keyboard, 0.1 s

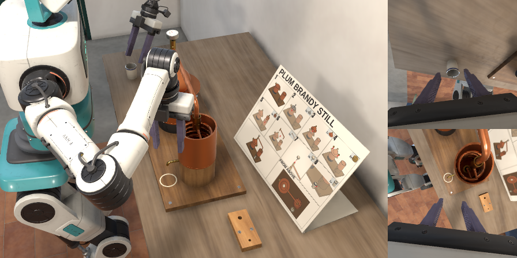R -72 804 820, 0 100 3, 97 0 -25, 54. L -241 970 1489, -35 87 -36, 72 0 -70, 68. Base. Camera 1053, -1 67 74, 100 1 0

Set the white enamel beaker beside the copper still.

R> d2 f3 s8
